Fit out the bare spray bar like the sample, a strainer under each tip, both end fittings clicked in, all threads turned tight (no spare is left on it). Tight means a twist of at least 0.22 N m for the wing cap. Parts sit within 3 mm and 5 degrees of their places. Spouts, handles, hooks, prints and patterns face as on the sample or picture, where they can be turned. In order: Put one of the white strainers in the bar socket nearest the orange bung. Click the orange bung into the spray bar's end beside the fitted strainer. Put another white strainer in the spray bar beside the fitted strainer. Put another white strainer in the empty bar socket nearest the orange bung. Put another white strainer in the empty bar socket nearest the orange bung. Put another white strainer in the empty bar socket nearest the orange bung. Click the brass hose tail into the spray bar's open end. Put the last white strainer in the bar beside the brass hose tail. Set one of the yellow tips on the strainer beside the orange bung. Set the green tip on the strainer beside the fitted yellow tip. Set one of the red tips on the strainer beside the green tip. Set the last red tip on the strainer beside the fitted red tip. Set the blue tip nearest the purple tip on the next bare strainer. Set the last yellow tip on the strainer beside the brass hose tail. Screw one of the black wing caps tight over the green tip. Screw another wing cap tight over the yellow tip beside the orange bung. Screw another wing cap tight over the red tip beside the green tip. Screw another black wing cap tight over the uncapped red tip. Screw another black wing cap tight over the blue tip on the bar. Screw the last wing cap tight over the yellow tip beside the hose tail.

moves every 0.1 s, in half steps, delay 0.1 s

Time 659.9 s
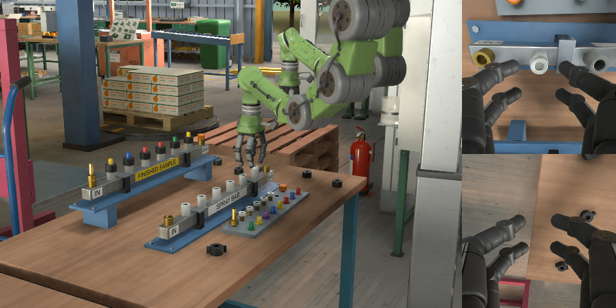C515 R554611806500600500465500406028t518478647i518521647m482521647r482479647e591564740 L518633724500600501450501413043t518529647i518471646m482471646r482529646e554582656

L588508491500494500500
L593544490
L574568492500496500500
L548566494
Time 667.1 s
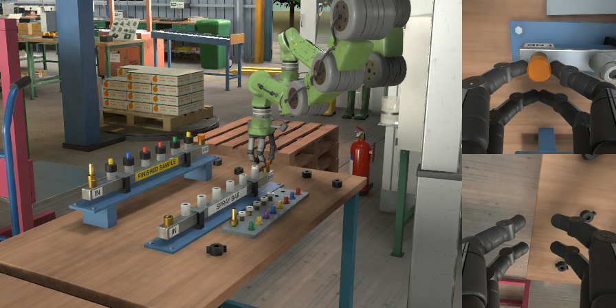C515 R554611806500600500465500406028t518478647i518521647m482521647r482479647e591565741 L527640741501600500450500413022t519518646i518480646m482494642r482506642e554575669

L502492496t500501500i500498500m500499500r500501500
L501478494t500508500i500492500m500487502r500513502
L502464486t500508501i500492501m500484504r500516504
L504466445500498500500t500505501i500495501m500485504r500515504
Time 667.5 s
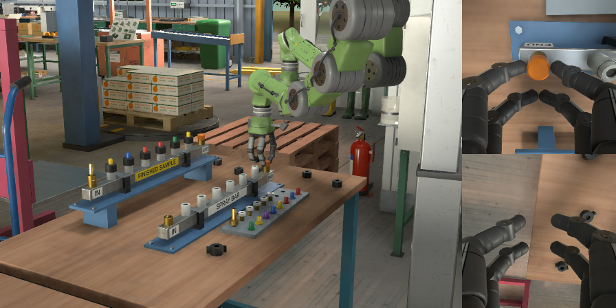C515 R554611806500600500465500406028t518478647i518521647m482521647r482479647e591564740 L527638741500600500450500413028t519521646i518477646m482490642r482510642e555575669

L504476399500496500500i500499500m500491502r500509502
L505490366500496500500i500501500m500495501r500505501
L505502359500496500500
L505538376497496500500
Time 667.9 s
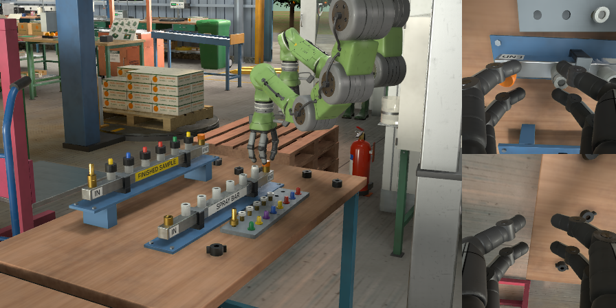C515 R554611806500600500465500406028t518478647i518521647m482521647r482479647e591564740 L527632724500600501452501412038t519526647i518472646m482475646r482525646e559584653

L504568402
L502568436497498500500m500499500r500501500
L502548463
L501522484
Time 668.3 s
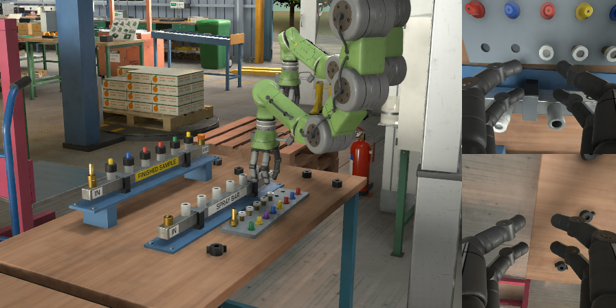C515 R554610806500600500465500406028t518478647i518521647m482521647r482479647e591564741 L528643703500600501453501411037t519526647i518473646m482474646r482526646e564593636

L501508492
L502500496
hold
L502500499t500497500i500502500m500502500r500498500
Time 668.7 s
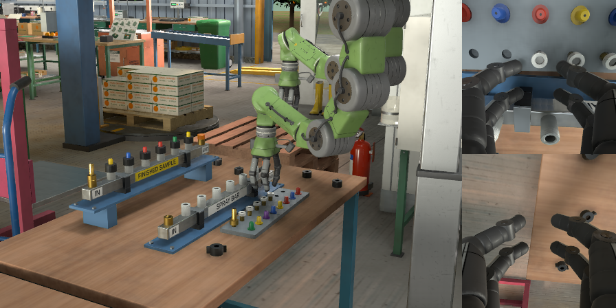C515 R554611806500600500465500406028t518478647i518521647m482521647r482479647e591564740 L528646701500600500454500411037t519526647i518473646m482473646r482527646e565594634

L500516497t500495500i500504500m500504500r500496500
L502530496t500495500i500504500m500504500r500496500
L502532496t500495500i500504500m500504500r500496500
L502522499t500495500i500504500m500504500r500496500
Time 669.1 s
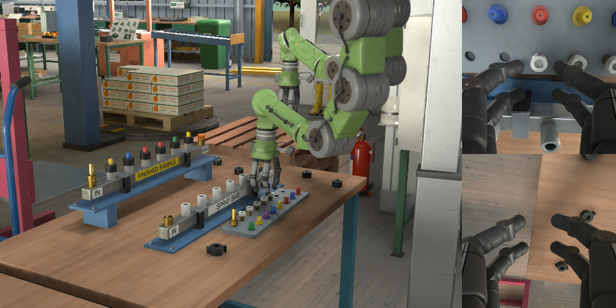C515 R554611806500600500465500406028t518478647i518521647m482521647r482479647e591564740 L528649701500600500454500411030t519522647i518476646m482476646r482524646e565594634

L502512499t500495500i500504500m500504500r500496500
Lt500495500i500504500m500504500r500496500
Lt500495500i500504500m500504500r500496500
L500498497t500495500i500504500m500504500r500496500
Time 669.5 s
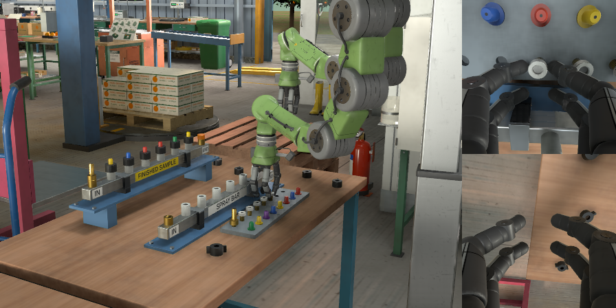C515 R554611806500600500465500406028t518478647i518521647m482521647r482479647e591564740 L528652701500600500454500411019t519516647i518481646m482481646r482519646e565595633

Lt500500499i500499500m500504500r500496500
Lt500501499m500504500r500496500
Lm500504500r500496500
Li500501500m500504500r500496500
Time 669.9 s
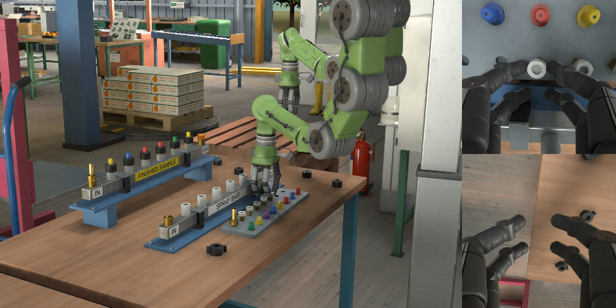C515 R554611806500600500465500406028t518478647i518521647m482521647r482479647e591564740 L528652701500600500454500411020t519515647i518480647m482485646r482515646e565595633

Lt500498499i500504499m500502499r500498499
Lt500493498i500511497m500508497r500492497
Lt500489496i500517494m500513494r500487494
Lt500488495i500517493m500513494r500487494
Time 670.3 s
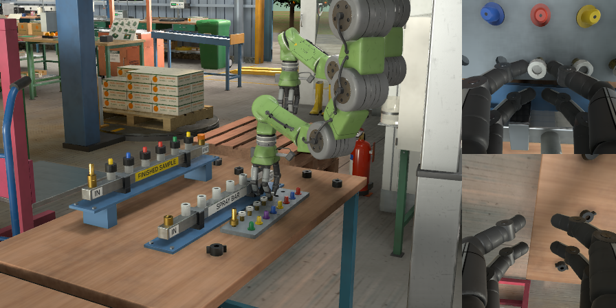C515 R554611806500600500465500406028t518478647i518521647m482521647r482479647e591564740 L528652701500600500454500411017t519515646i518481646m482490645r482510645e565595633

hold
Li500516494
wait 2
L500492497
L500486497
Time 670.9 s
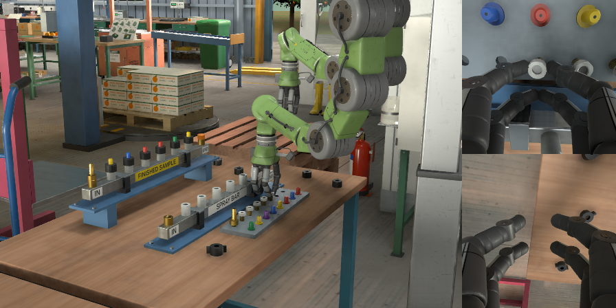C515 R554611806500600500465500406028t518478647i518521647m482521647r482479647e591564740 L528652701500600500454500411015t519514646i518483646m482494643r482506643e565595633

L499474498
L496458501
L479428506
L458408511500502500500
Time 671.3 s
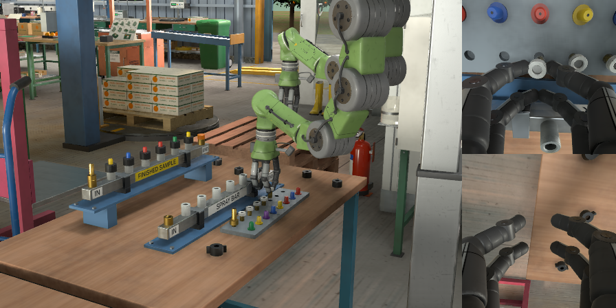C515 R554611806500600500465500406028t518478647i518521647m482521647r482479647e591564740 L527645701500600500454500411015t519514646i518483646m482494643r482506643e564593635

L430414520500504500500
L413436528497506500500
L424468522
L448488514500502500500
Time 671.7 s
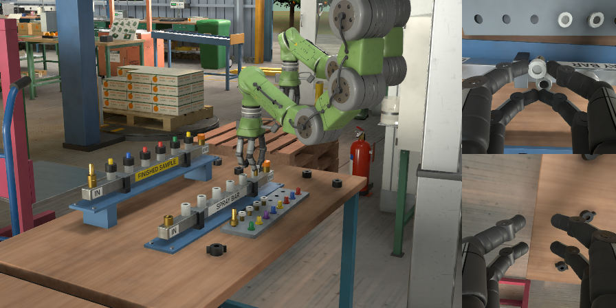C515 R554610806500600500465500406028t518478647i518521647m482521647r482479647e591564740 L514631705500600500451500413015t519514646i518483646m482494643r482506643e556586643

L475500504
hold
hold
hold
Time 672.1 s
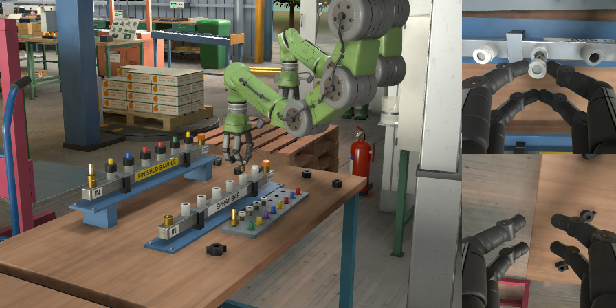C515 R554611806500600500465500406028t518478647i518521647m482521647r482479647e591564740 L507630708500600500451500413015t519514646i518483646m482494643r482506643e552584647

L502508499
L502520499
L500528497
L502528496501502502500
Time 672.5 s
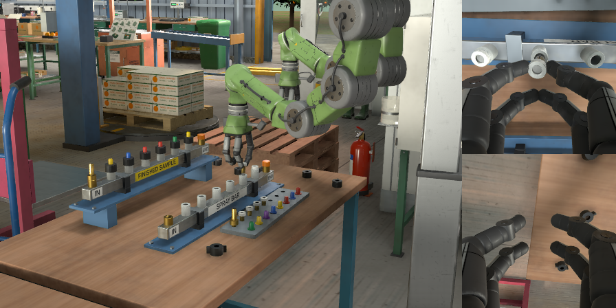C515 R554611806500600500465500406028t518478647i518521647m482521647r482479647e591564740 L507632708500600500451500413015t519514646i518483646m482494643r482506643e552585646

L501526494
L502524493500500500500
L501514494
hold
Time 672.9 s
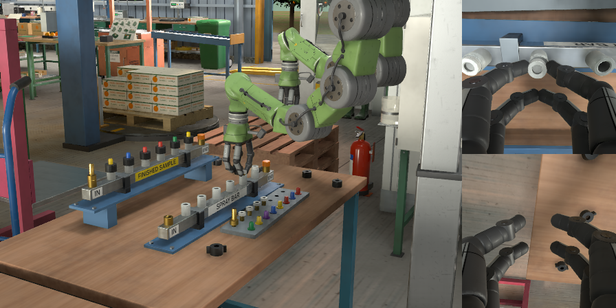C515 R554611806500600500465500406028t518478647i518521647m482521647r482479647e591564740 L507637707500600500450500413015t519514646i518482646m482494643r482506643e553587646

hold
Lt500491497i500512496m500507497r500493497
L500500497t500497499i500504499m500502499r500498499
Lt500501500i500499500m500499500r500501500
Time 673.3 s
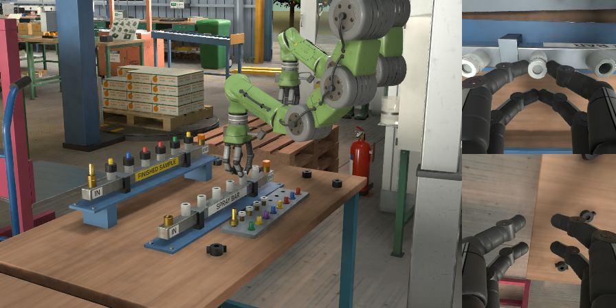C515 R554611806500600500465500406028t518478647i518521647m482521647r482479647e591564740 L507638707500600500450500413015t519514646i518482646m482494644r482506644e552587646

Lt500501500i500499500m500499500r500501500
Lt500502500i500499500m500498500r500502500
Lt500502500i500498500m500498500r500502500
Lt500506500i500494500m500492501r500508501
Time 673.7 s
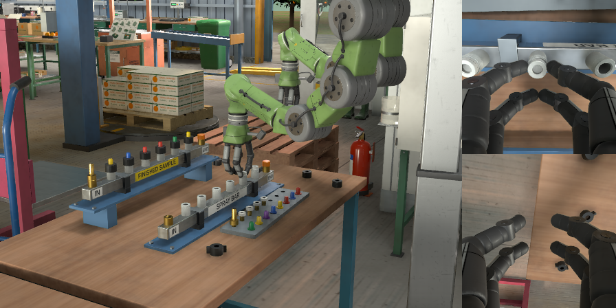C515 R554611806500600500465500406028t518478647i518521647m482521647r482479647e591564740 L507638707500600500450500413019t519516646i518480646m482492644r482508644e553587646

Lt500512500i500488500m500484502r500516502
Lt500509500i500491500m500485502r500515502
Li500497500m500489501r500511501
L502494499i500502500m500494501r500506501
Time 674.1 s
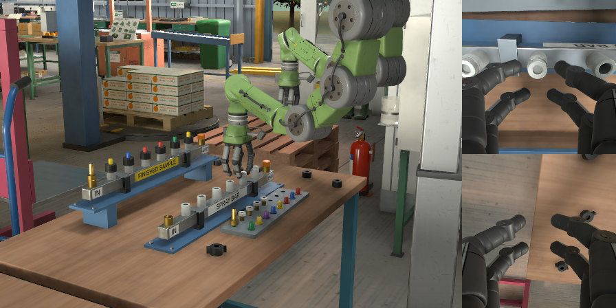C515 R554611806500600500465500406028t518478647i518521647m482521647r482479647e591564740 L507638707500600500450500413039t519526646i518471646m482479646r482521646e553587646

L502486499i500503500
L502476496
L506470491
L516470481
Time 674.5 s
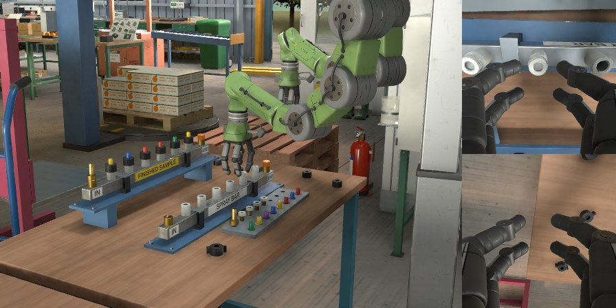C515 R554611806500600500465500406028t518478647i518521647m482521647r482479647e591564740 L507636707500600500450500413038t519527646i518473646m482474646r482526646e553586646

L541486454500498500500
L562506433500494500500
L564542429e553530430
L551568442500496500500e546528438
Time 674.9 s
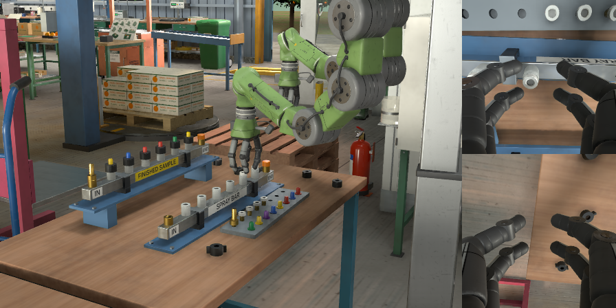C515 R554611806500600500465500406028t518478647i518521647m482521647r482479647e591564740 L516633697499600501452500412038t519527646i518473646m482474647r482526646e562590634

L534568462
L517546480
L507522492
hold
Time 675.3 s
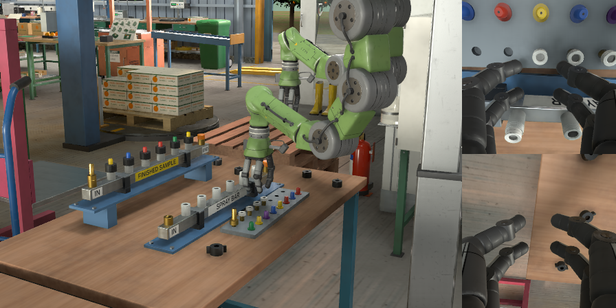C515 R554610806500600500465500406028t518478647i518521647m482521647r482479647e591564741 L522645691499600500453500412038t519527646i518473646m482474647r482526646e566594628

hold
L502498496
L502502496t500498500i500502500m500503500r500497500
L500516497t500496500i500505500m500505500r500495500
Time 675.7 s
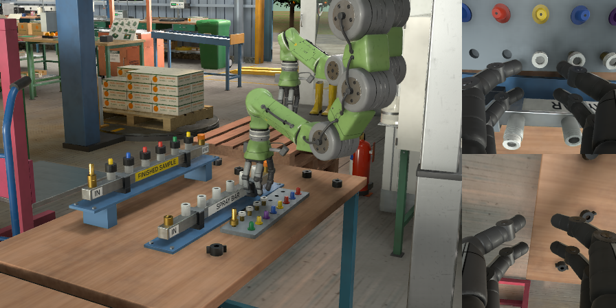C515 R554611806500600500465500406028t518478647i518521647m482521647r482479647e591564740 L522646691500600500453500412038t519527646i518473646m482474647r482526646e567594627

L500528497
L500530497t500496500i500505500m500505500r500495500
L502524499t500496500i500505500m500505500r500495500
L503512498500498500500t500496500i500505500m500505500r500495500
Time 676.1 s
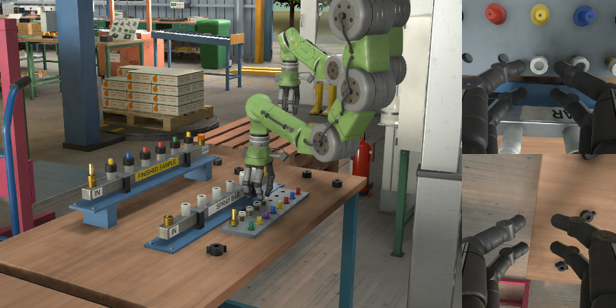C515 R554611806500600500465500406028t518478647i518521647m482521647r482479647e591564740 L522651690500600500453500412029t519522646i518478646m482479646r482521646e567595627

Lt500496500i500505500m500505500r500495500
Lt500496500i500505500m500505500r500495500
Lt500496500i500505500m500505500r500495500
Lt500501500i500500499m500505500r500495500
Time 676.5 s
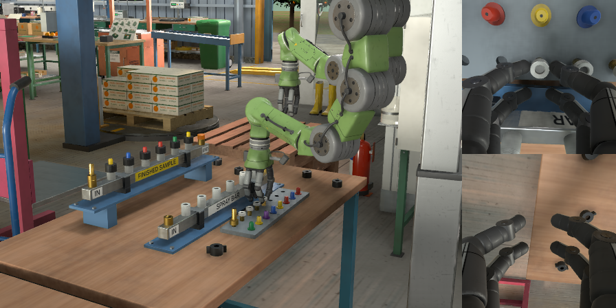C515 R554611806500600500465500406028t518478647i518521647m482521647r482479647e591564740 L522652690500600500454500411019t519518646i518483647m482484647r482515647e567595627

Lt500499500i500504499m500502499r500498499
Lt500494498i500510497m500507497r500493497
Lt500489496i500516494m500512494r500488494
Lt500488495i500516493m500513494r500487494
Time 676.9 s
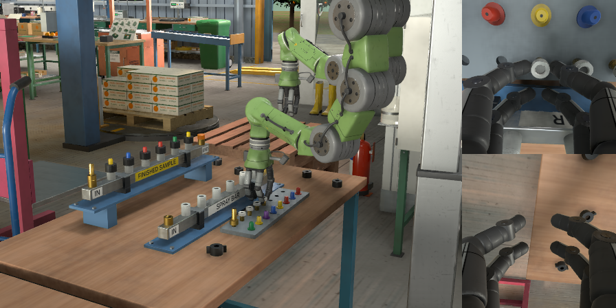C515 R554611806500600500465500406028t518478647i518521647m482521647r482479647e591564740 L522652690500600500454500411017t519518647i518484646m482490645r482510645e567595627

Lt500487495i500516493
hold
hold
L500494497
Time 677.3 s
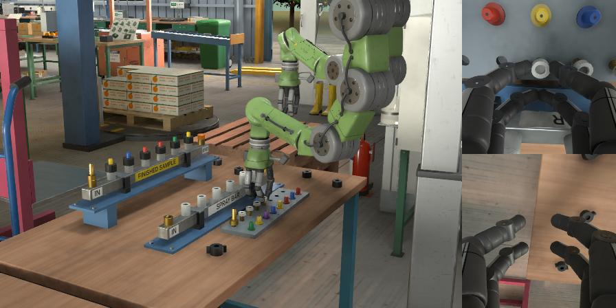C515 R554611806500600500465500406028t518478647i518521647m482521647r482479647e591564740 L522652690500600500454500411015t519516646i518486646m482494643r482506643e567595627

L499486498
L499472498
L493456498
L469430498500502500500
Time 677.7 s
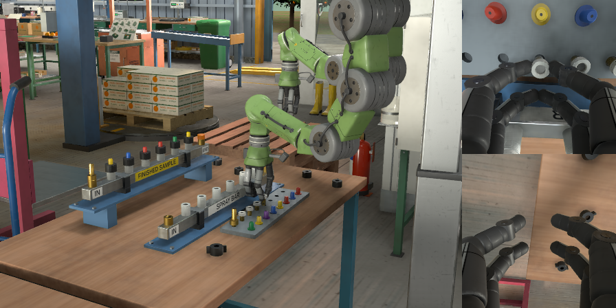C515 R554611806500600500465500406028t518478647i518521647m482521647r482479647e591564740 L522648690500600500454500411015t519516646i518486646m482494643r482506643e566594628

L440410500500504500500
L413416500500504500500
L399436498499504498500
L416466498499504498500
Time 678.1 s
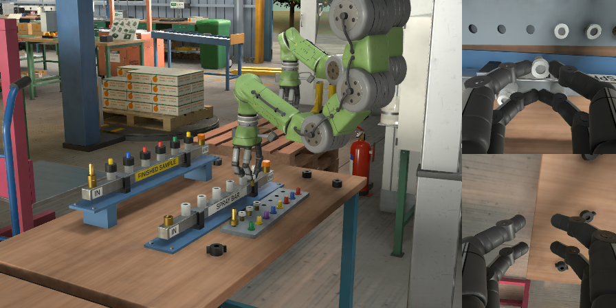C515 R554610806500600500465500406028t518478647i518521647m482521647r482479647e591564740 L511634691500600501452500412015t519516646i518486646m482494643r482506643e560589633

L443488498
L475500496500502503500
L493498498
hold
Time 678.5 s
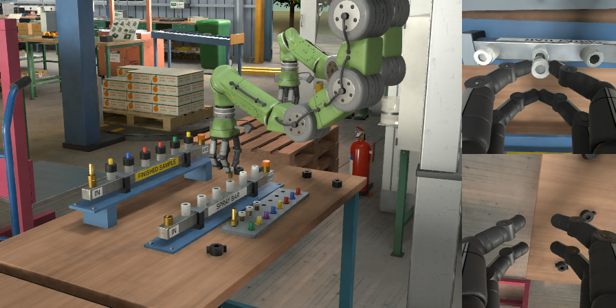C515 R554611806500600500465500406028t518478647i518521647m482521647r482479647e591564740 L497630691501600500450500413015t519516646i518486646m482494643r482506643e551585638

hold
L500508497
L500520497
L500528497
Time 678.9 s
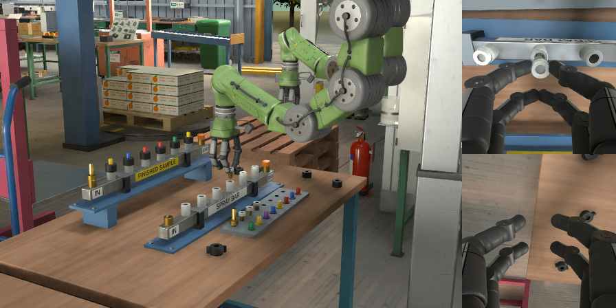C515 R554610806500600500465500406028t518478647i518521647m482521647r482479647e591564740 L498630691500600500450500413015t519516646i518486646m482494643r482506643e551585638

L502528499
L504526499
L506524498
L503514498
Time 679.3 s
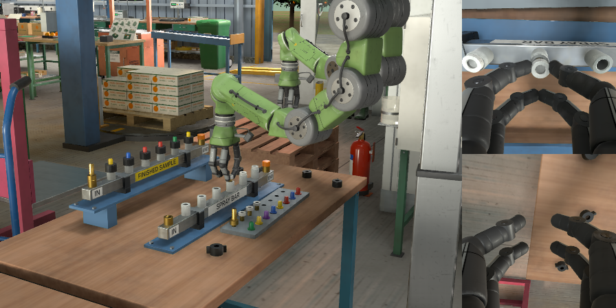C515 R554611806500600500465500406028t518478647i518521647m482521647r482479647e591564740 L498637691500600500450500413015t519516646i518486646m482494643r482506643e552588637

hold
hold
Lt500491497i500512496m500507497r500493497
Lt500497499i500504499m500502499r500498499
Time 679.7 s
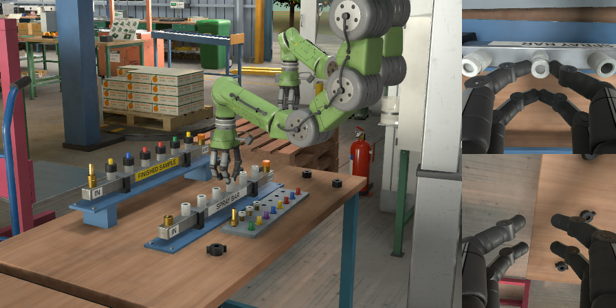C515 R554611806500600500465500406028t518478647i518521647m482521647r482479647e591564740 L498638691500600500450500413015t519516646i518486646m482494643r482506643e552588637

L502500499t500501500i500499500m500499500r500501500
Lt500501500i500499500m500499500r500501500
L502500496t500502500i500498500m500498500r500502500
L502498496t500502500i500498500m500498500r500502500
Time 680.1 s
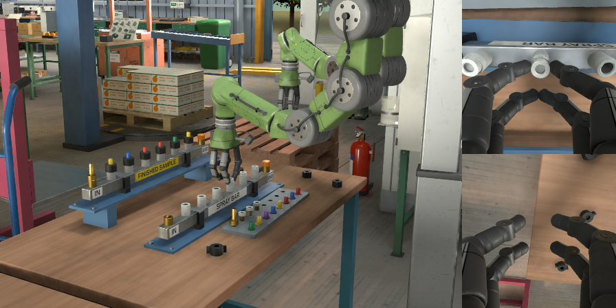C515 R554611806500600500465500406028t518478647i518521647m482521647r482479647e591564740 L498638691500600500450500413018t519518646i518484647m482493644r482507644e552588637

Lt500506500i500495500m500492501r500508501
Lt500510500i500490500m500485502r500516502
Lt500507500i500492500m500485502r500515502
Lt500502500m500489502r500511502
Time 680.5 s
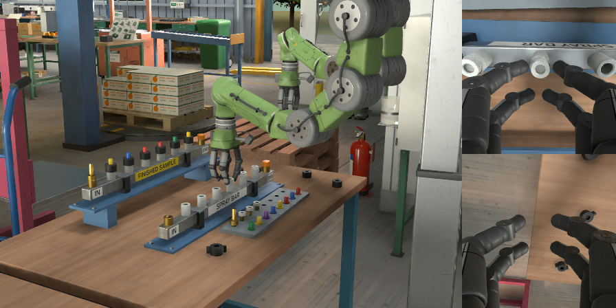C515 R554611806500600500465500406028t518478647i518521647m482521647r482479647e591564740 L498638691500600500450500413030t519524646i518479647m482485645r482515645e552588637

Lm500494501r500506501
L500488497i500499500
L502476499m500498500
L506470495
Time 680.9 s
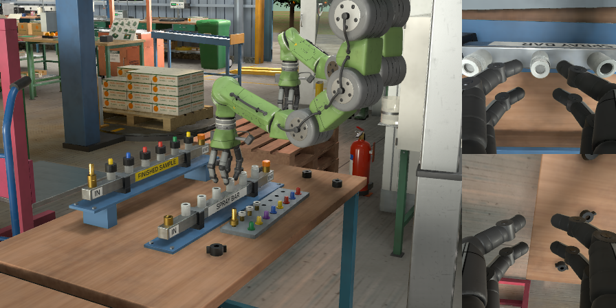C515 R554611806500600500465500406028t518478647i518521647m482521647r482479647e591564740 L498637691500600500450500413037t519527646i518474647m482475646r482526646e552588637

L519474488
L544492472500498500500
L570516457500496500500
L578546454500494500500
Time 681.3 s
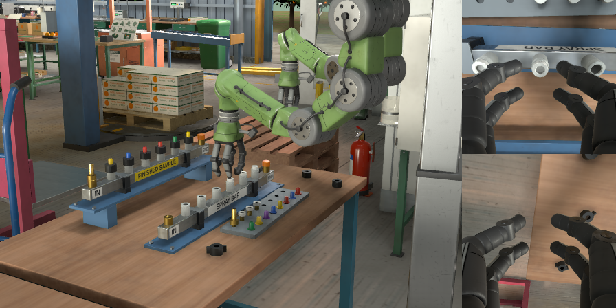C515 R554611806500600500465500406028t518478647i518521647m482521647r482479647e591564740 L502633689499600500451500413037t519527646i518473647m482473646r482526646e555588635

L567562460
L546558471499498498500
L525540484500498497500
L510518493
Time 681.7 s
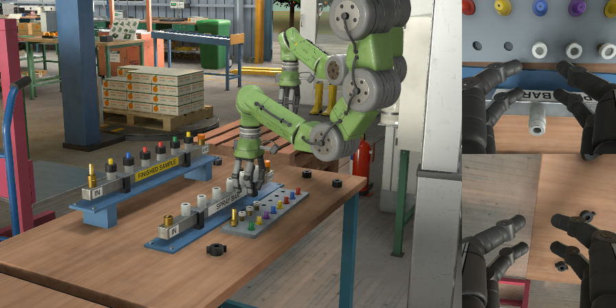C515 R554610806500600500465500406028t518478647i518521647m482521647r482479647e591564740 L516643680499600500453499412037t519527646i518473647m482473646r482526646e567594624

hold
L500500497
hold
L502502496t500498500i500503500m500502500r500498500
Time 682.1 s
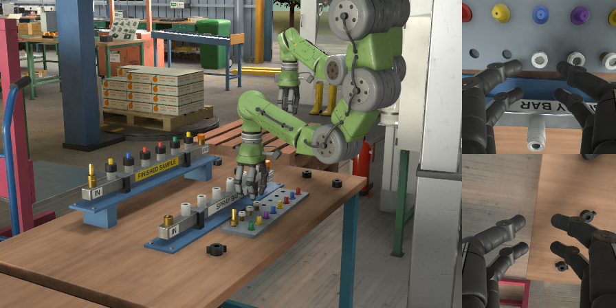C515 R554611806500600500465500406028t518478647i518521647m482521647r482479647e591564741 L517646680500600500454500411037t519527646i518473647m482473646r482526646e568595623

L500514497t500495500i500505500m500505500r500495500
L500528497i500505500
L502530499t500495500i500505500m500505500r500495500
L502524499t500495500i500505500m500505500r500495500
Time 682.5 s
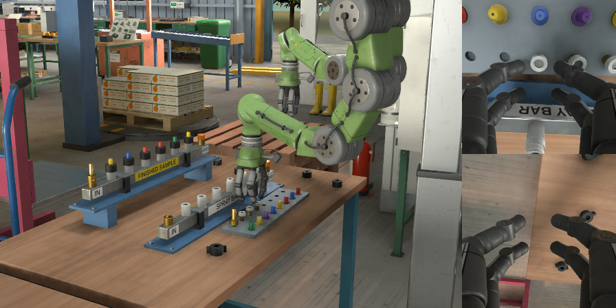C515 R554610806500600500465500406028t518478647i518521647m482521647r482479647e591564740 L517649680500600500454500411029t519522646i518477647m482477646r482523646e568595623

L502512499i500505500m500505500r500495500
Lt500496500i500505500m500505500r500495500
Lt500496500i500505500m500505500r500495500
L500500497t499500500i500501500m500505500r500495500
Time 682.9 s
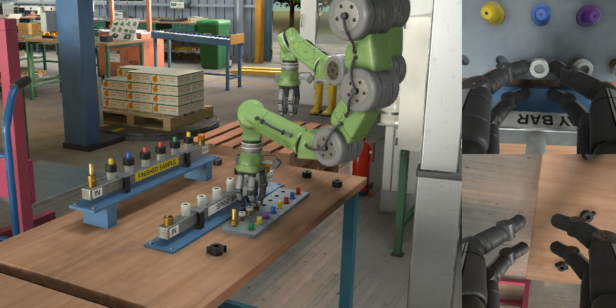C515 R554611806500600500465500406028t518478647i518521647m482521647r482479647e591564740 L517652680500600500454500411019t519517647i518483647m482483646r482516646e568596623

L500500497m500505500r500495500
Lt500501500m500505500r500496500
Lt500494498i500508497m500505498r500495498
Lt500489496i500514495m500509495r500490495
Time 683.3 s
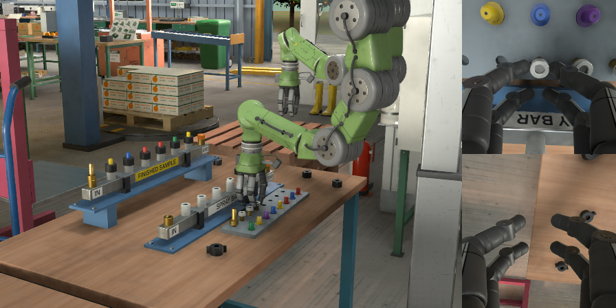C515 R554611806500600500465500406028t518478647i518521647m482521647r482479647e591564740 L517652680500600500454500411019t518518647i518483647m482489646r482511646e568596622

Lt500486495i500518493m500513493r500487493
Lm500510495r500490495
hold
Li500518493
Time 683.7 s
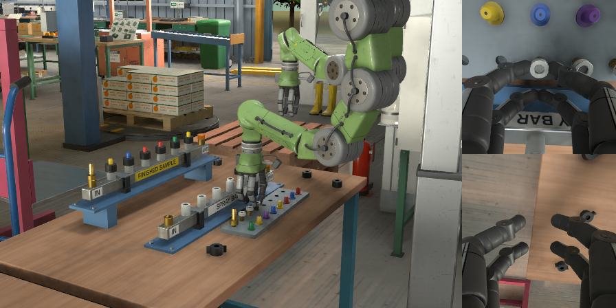C515 R554611806500600500465500406028t518478647i518521647m482521647r482479647e591564740 L517652680500600500454500411015t518515646i518484646m482494643r482506643e568596622

hold
hold
L502494499
L500486497
L500476497
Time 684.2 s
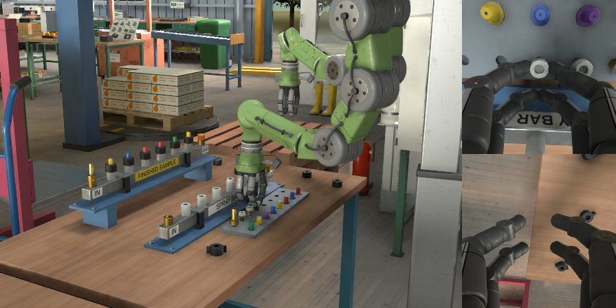C515 R554611806500600500465500406028t518478647i518521647m482521647r482479647e591564740 L517652680500600500454500411015t518516646i518484646m482494643r482506643e568596623

L495466496
L481444494
L462426489500502500500
L435422484
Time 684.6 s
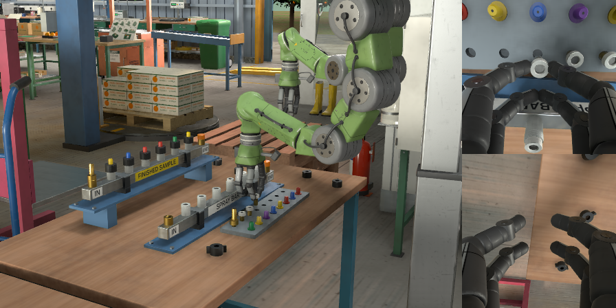C515 R554611806500600500465500406028t518478647i518521647m482521647r482479647e591564740 L514642679500600500454500411015t518516646i518485646m482494643r482506643e565593625

L416430481498504501500
L404450479498504501500
L407472480500504500500
L430490483
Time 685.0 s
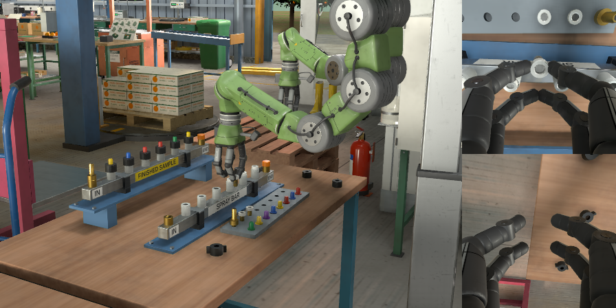C515 R554611806500600500465500406028t518478647i518521647m482521647r482479647e591564740 L496630676500600500451500413015t518516646i518485646m482494643r482506643e553587630

L458498487
L482500493
hold
hold
